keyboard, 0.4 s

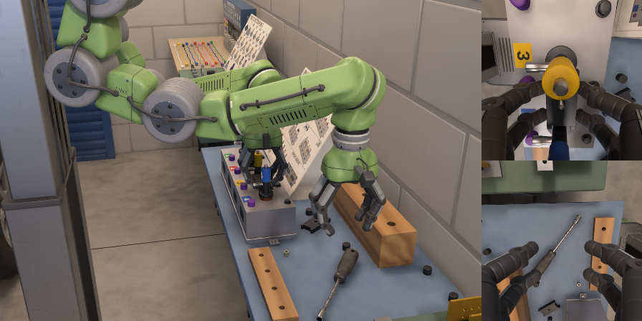R 179 484 810, 0 100 0, -98 0 -19, 51, tips 19 -34 147, 18 34 147, -18 34 147, -18 -34 147. L 43 568 1162, 0 100 0, 98 0 18, 30, tips 18 23 146, 18 -23 145, -18 -23 145, -18 23 145. Base. Camera 682, -1 41 91, 100 2 0

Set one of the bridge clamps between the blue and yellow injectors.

R> w1 x26 thumb 0 7 -1 index 0 -8 -2 middle 0 -9 -2 ring 0 9 -2 L> r5 w1 z6 thumb 0 11 3 index 0 -14 4 middle 0 -14 4 ring 0 13 4
